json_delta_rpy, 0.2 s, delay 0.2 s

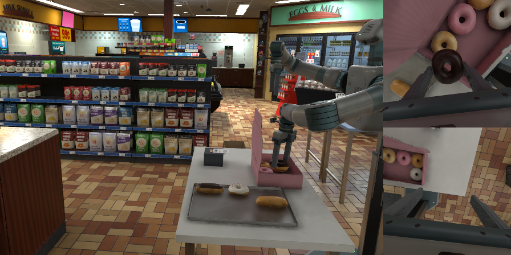R 448 -345 414, 0 0 -100, 0 -100 0, 128. L 482 112 121, 6 -6 -100, -72 -69 -1, 79. Base. Camera 830 1578 630, 5 -97 -23, -100 -6 2

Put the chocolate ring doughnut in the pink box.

{"right": {"position": {"x": -0.1, "y": -0.4, "z": -0.1}}, "left": {"position": {"x": -16.5, "y": -42.4, "z": -1.5}, "rotation": {"roll": -0.1, "pitch": 0.1, "yaw": 1.9}, "grip": 0.61}}
